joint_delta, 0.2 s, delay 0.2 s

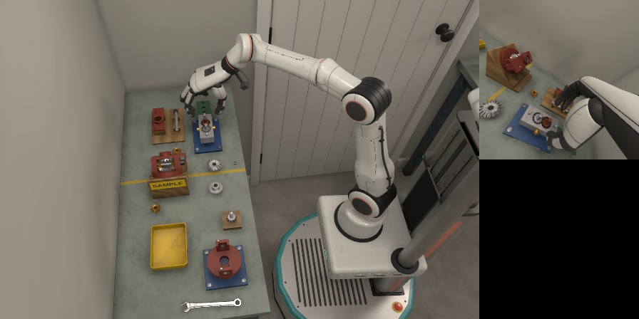R joints 45 14 88 21 62 -79, 592 -346 126, 8 1 -100, 100 3 8, 68, tips 21 22 177, 34 111 178, 9 111 178, -14 58 93, -30 56 85. Torso joints 349. Base. Camera 503 617 1147, -2 -59 -81, -100 4 0

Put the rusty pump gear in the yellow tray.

R499502503501496500492t500506500i500494500m500495500r500500500l500500500 B500500500
